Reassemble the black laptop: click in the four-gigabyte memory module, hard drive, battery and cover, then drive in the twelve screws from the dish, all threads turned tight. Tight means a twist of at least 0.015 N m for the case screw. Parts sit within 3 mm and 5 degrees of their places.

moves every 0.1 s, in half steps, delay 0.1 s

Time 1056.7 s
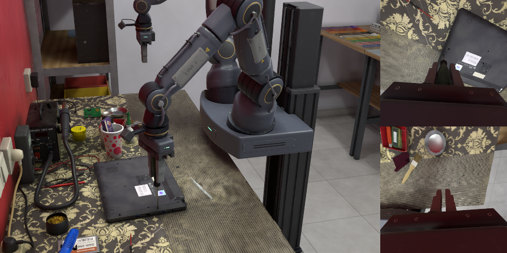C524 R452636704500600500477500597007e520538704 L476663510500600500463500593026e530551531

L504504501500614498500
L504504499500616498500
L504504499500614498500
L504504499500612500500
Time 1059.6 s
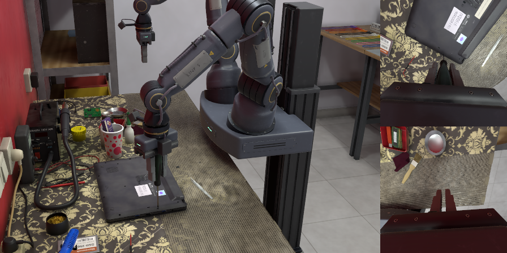C524 R452636704500600500477500597007e520538704 L477662510500600500559500581026e534553527

L500498500500390500500
L500498500500390500500
L502498500500390500500
L502498500500388500500
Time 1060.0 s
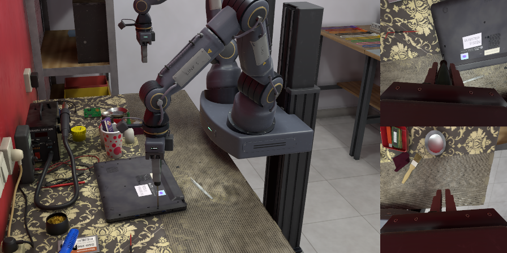C524 R452636704500600500477500597007e520538704 L476662510500600500481500598026e531551531

L502498500500388500500
L500498500500390500500
L500500500500390500500
L502500500500390500500
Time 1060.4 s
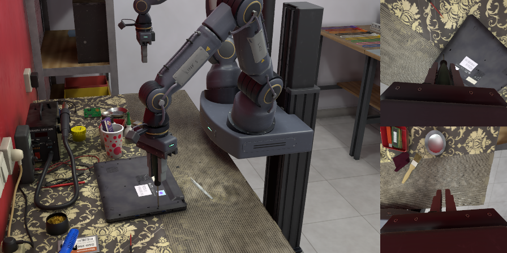C524 R452636704500600500477500597007e520538704 L476662510500600500414500552026e528550534

L502498500498390500500
L504498501498388500500
L502498502500388500500e488496514
L502498500500390500500
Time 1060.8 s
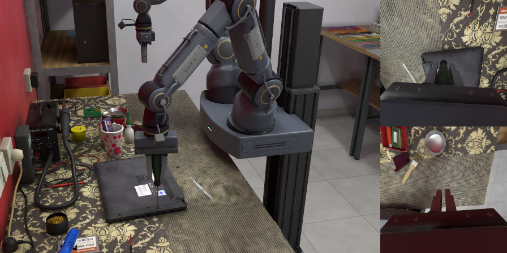C524 R452636704500600500477500597007e520538704 L477662510500600500404500471026e525549538

L502498500500390500500
L502498502500388500500
L502498502500388500500
L502498502498390500500
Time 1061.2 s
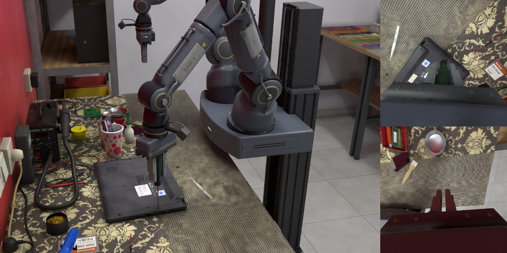C524 R452636704500600500477500597007e520538704 L477662510500600500457501410026e521548543

L502500502498398500500
L502504502500436500500
L502506500500476500500
L502506500
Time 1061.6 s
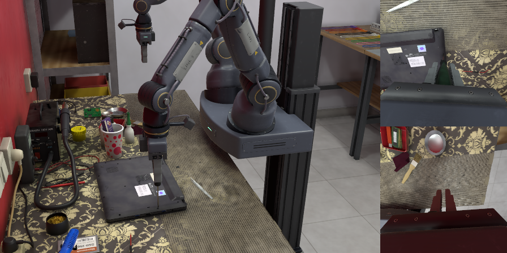C524 R452636704500600500477500597007e520538704 L477663510500600500515500401026e518548546

L502504500500508500500
L502504500500548500500
L502504500500588500500
L502504500500608500500e523506470
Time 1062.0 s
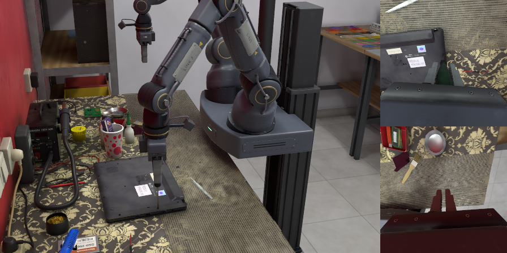C524 R452637704500600500477500597007e520538704 L477663510500600500493500400026e519548544

L502504500500614500500
L502504500502614500500
L502504500502614500500
L502504502502614500500
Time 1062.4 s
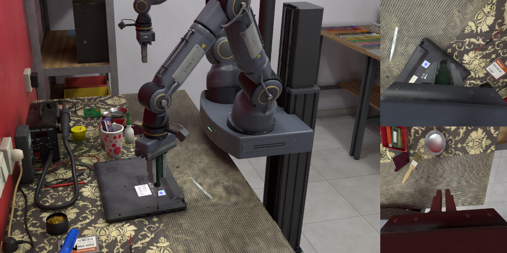C524 R452636704500600500477500597007e520538704 L476663510500600500429500430026e523549540

L502504502500614500500
L504504501500612500500
L504504501502614500500
L504504501502614500500
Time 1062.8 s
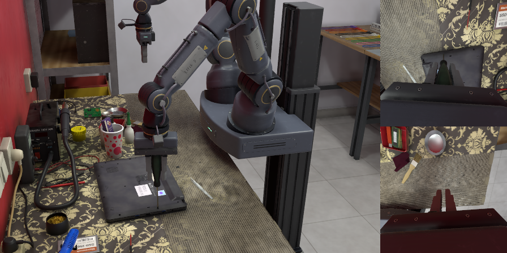C524 R452636704500600500477500597007e520538704 L476663510500600500401500515026e527550535

L502504502500616498500
L502504502500614498500
L504504501502614500500
L504504501502614500500
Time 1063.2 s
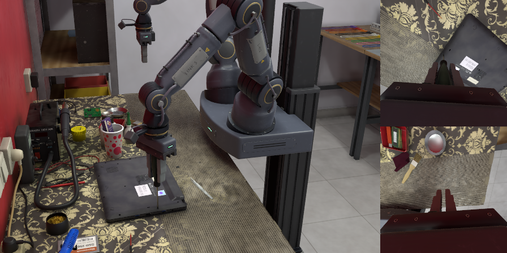C524 R452636704500600500477500597007e520538704 L476663510500600500445500584026e530551531

L504504501500614500500e514512475
L504504501500616498500
L504504501500616500500
L504504501500612500500
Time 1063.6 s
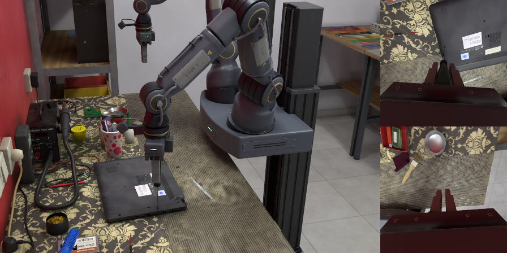C524 R452636704500600500477500597007e519538704 L476663510500600500526500597026e533553527

L504504501500612500500
L504504499500614498500
L504504499500614500500
L504504499500614500500
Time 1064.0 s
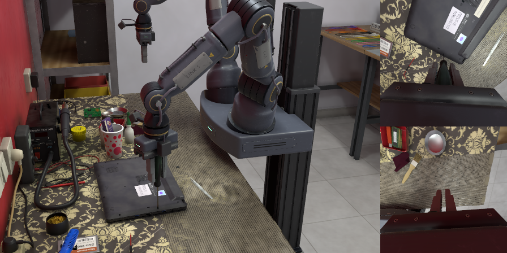C524 R452636704500600500477500597007e519538704 L476663511500600500589500546026e536555524

L504504499500614500500
L504504499500612500500e514520477
L504506499500614500500
L504504499500614500500
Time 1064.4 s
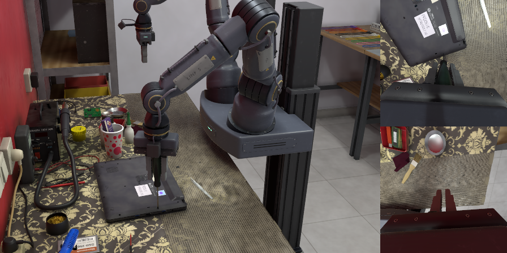C524 R452637704500600500477500597007e520538704 L477663510500600500594500467026e539558520

L504504499500608500500
L504504499500568500500
hold
hold
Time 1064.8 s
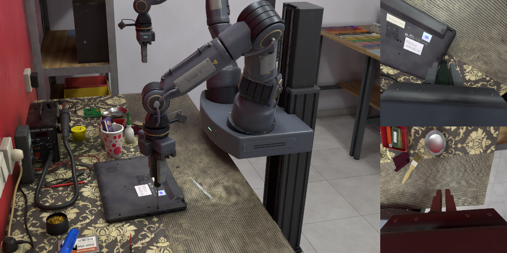C524 R452636704500600500477500597007e520538704 L477663510500600500558500418026e541560518

hold
L504498499
L504494499500494500500
L502492502500456500500
L502494502500414500500
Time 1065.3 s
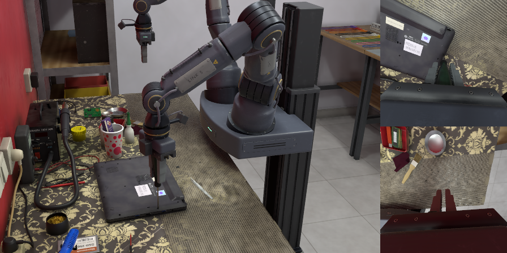C524 R452636703500600500477500597007e520538704 L477663510500600500563500422026e541559519

L500496502500394500500
L500498502500388500500
L500498502500388500500
L502498500500392500500
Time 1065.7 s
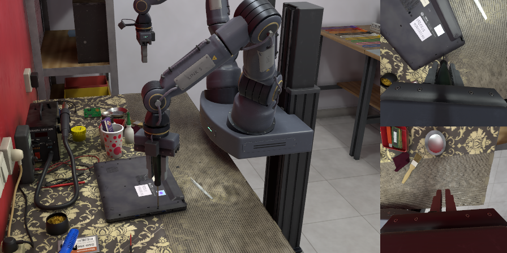C524 R452636704500600500477500597007e520538704 L477662510500600500599500489026e538556523

L502498500500388498500
L500498502500390498500e487494510
L500498502498388500500
L502498500498386500500
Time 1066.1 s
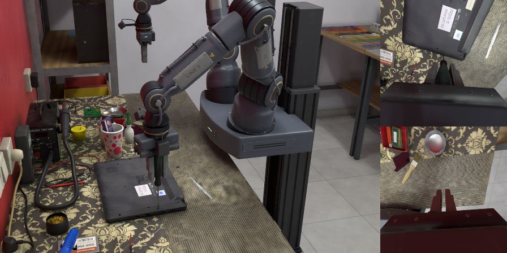C524 R452636704500600500477500597007e520538704 L477662511500600500575500566026e535554526

L500498500500390500500
L500498500500390500500
L500498500500388500500
L502498500500388500500
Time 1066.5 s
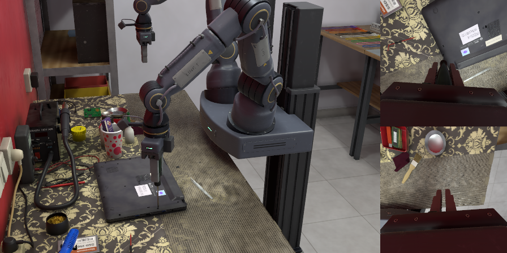C524 R452636704500600500477500597007e520538704 L476662510500600500501500600026e532552529

L502498500500390500500
L502498500500386500500
L502498500498386500500
L502500500498388500500
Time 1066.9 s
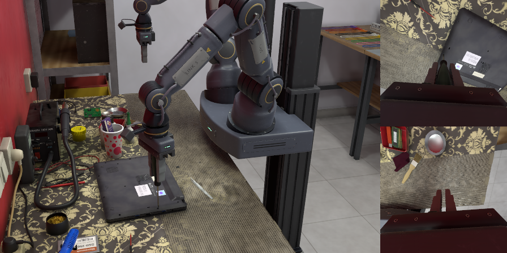C524 R452636704500600500477500597007e520538704 L476662510500600500427500568026e529550533

L500500502500392500500e490496512
L502498502500388500500
L504498499500390500500
L502498500500388500500
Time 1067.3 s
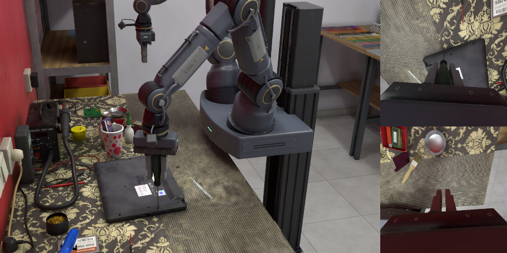C524 R452636704500600500477500597007e520538704 L477662510500600500400500492026e527549536

L502498500500388500500
L502498502498388500500
L502500502498390500500
L502498502500390500500
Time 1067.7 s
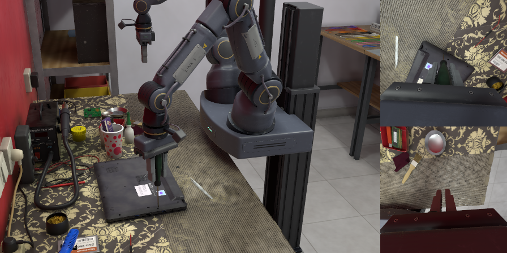C524 R452636704500600500477500597007e520538704 L477662510500600500439500421026e523548541

L502498502500388500500
L502500502498396500500e485498517
L502504500498434500500
L502506500500476500500
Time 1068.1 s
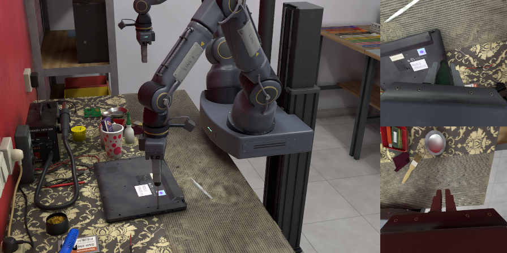C524 R452636704500600500477500597007e520538704 L477662510500600500511500401026e520548544

L502506500
L502504500500508500500
L502504500500548500500
L502504500500588500500
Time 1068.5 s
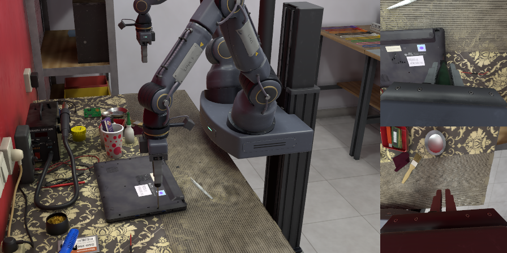C524 R452636704500600500477500597007e520538704 L477663510500600500509500400026e520548543

L502504500500608502500
L502504500502612500500
L502504500502614500500
L502504502502614500500
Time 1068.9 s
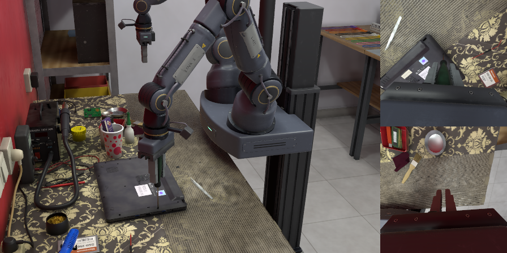C524 R452636704500600500477500597007e520538704 L477663510500600500445500417026e522549540

L502504502500614500500
L502506502500614500500
L502506502502612500500
L504506501502616500500
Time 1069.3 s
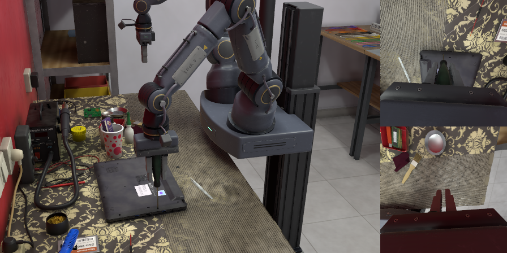C524 R452636704500600500477500597007e520538704 L476663510500600499400500494026e527550535

L504506501502616500500
L504506501500614498500e516512475
L504506501500614498500
L504506501502614498500
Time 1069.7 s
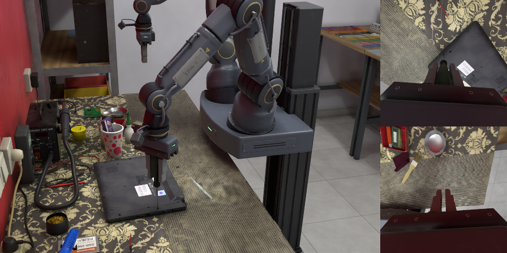C524 R452637704500600500477500597007e520538704 L476663510500600499429500571026e530552531

L504506501500612498500
L506506501500614500500
L506506501500616500500
L506506501500614498500
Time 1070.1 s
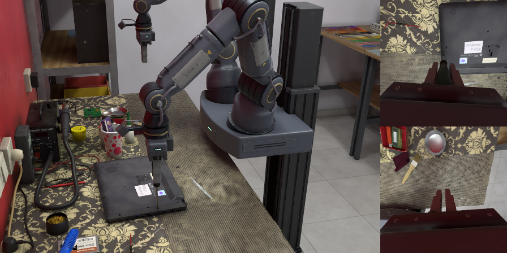C524 R452636704500600500477500597007e520538704 L476663510499600500505500600026e533553527

L504506499500612498500
L504506499500616498500
L506506499500614500500
L506506499500616500500
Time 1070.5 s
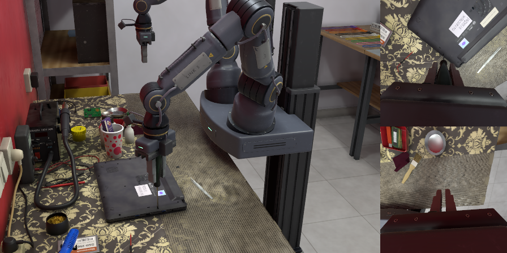C524 R452636704500600500477500597007e520538704 L476663511500600500569500572026e535555525

L504506499500614500500e514516477
L504506499500614500500
L504506499500612500500
L504506499500616500500
